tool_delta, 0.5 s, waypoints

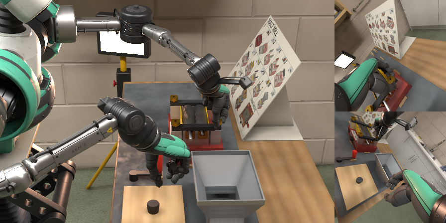R -2 655 883, 0 100 0, 80 0 60, 18, tips 15 31 124, 23 63 125, 6 64 125, -10 40 66, -21 39 60. L 143 712 1225, 0 100 -1, -37 -1 -93, 19, tips 15 -29 125, 24 -61 126, 7 -66 126, -10 -40 66, -22 -38 59. Base. Camera 858, 0 49 87, 100 0 0

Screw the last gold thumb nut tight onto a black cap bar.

R500500500500500500501t500501500r500500500l499500500 L500500501499499567481t502476492i497511496m499514495r500500495l501499496
